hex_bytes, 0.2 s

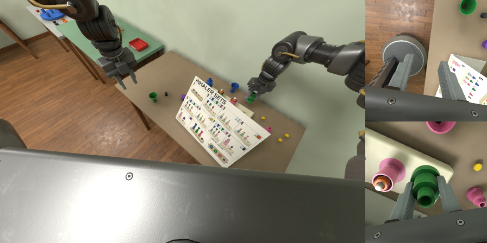R 394 546 452, 0 100 0, 100 0 -9, 34. L -222 368 378, 0 100 0, 77 0 64, 40. Camera 1539, 0 88 47, 100 0 0

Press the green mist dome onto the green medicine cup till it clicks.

8BE60E72C800800800C8B800800800800800800A30
